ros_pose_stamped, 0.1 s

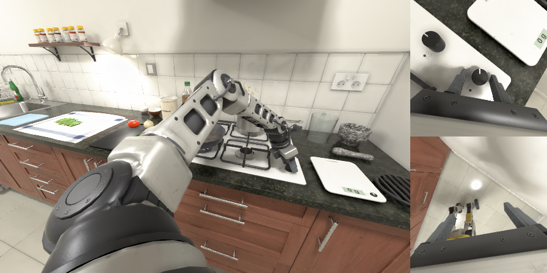R 389 -308 285, 0 0 -100, 0 -100 0, 110. L 623 386 28, 46 -18 -87, -32 -95 2, 52. Camera 81 82 424, 40 79 -46, 89 -45 0
right_pose: {position: {x: 0.3885, y: -0.3083, z: 0.2848}, orientation: {x: -1.000, y: 0.000, z: 0.000, w: 0.000}}
right_gripper: {position: 0.1100}
left_pose: {position: {x: 0.6227, y: 0.3858, z: 0.0284}, orientation: {x: 0.954, y: -0.157, z: 0.251, w: 0.052}}
left_gripper: {position: 0.0517}

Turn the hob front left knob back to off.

right_pose: {position: {x: 0.3885, y: -0.3084, z: 0.2847}, orientation: {x: -1.000, y: 0.000, z: 0.000, w: 0.000}}
left_pose: {position: {x: 0.6224, y: 0.3855, z: 0.0284}, orientation: {x: 0.943, y: -0.211, z: 0.249, w: 0.062}}
